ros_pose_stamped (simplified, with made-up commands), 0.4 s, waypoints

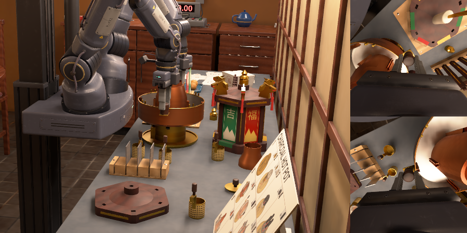R 319 -99 171, -1 -1 -100, 25 97 -1, 30. L 327 185 170, 1 0 -100, 63 77 0, 30. Base. Camera 560 -1842 651, -11 95 -28, 99 13 4
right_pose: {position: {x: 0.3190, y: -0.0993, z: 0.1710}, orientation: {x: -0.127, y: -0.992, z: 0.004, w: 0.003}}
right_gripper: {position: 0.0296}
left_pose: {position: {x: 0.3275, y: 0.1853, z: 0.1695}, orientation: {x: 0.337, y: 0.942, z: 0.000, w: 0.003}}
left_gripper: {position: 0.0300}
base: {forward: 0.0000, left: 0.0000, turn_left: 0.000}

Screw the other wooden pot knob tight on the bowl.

right_pose: {position: {x: 0.3191, y: -0.1012, z: 0.1705}, orientation: {x: -0.326, y: -0.946, z: 0.006, w: 0.001}}
right_gripper: {position: 0.0199}
left_pose: {position: {x: 0.3283, y: 0.1868, z: 0.1699}, orientation: {x: 0.518, y: 0.856, z: 0.003, w: 0.005}}
left_gripper: {position: 0.0201}
base: {forward: 0.0000, left: -0.0001, turn_left: 0.000}
